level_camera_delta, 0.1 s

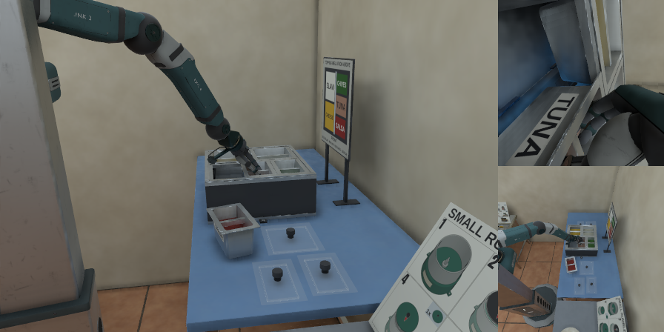R 15 412 1238, 63 77 -6, -1 9 100, 24, tips 16 25 124, 26 64 125, 7 66 125. Base. Camera 1326, -1 30 95, 100 4 0

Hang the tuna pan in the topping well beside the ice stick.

R500501500500500500505t499501500i498510499m499502500 B500500500
